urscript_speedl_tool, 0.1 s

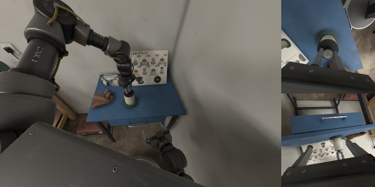R 73 585 210, -34 47 82, -92 0 -38, 110. L -86 503 452, 0 100 0, -60 0 -80, 31. Base. Head 18 50. Camera 1455, 0 77 64, 100 0 0

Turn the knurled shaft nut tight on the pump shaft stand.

speedl(in_tool([0.000, 0.000, 0.000, 0.00, 0.00, 0.00]), a=5) # right
rq_move(0) # right
speedl(in_tool([0.000, 0.000, 0.000, -0.03, 0.02, 1.38]), a=5) # left
rq_move(193) # left
set_base([0.000, 0.000, 0.00])
set_head([0.00, 0.00])
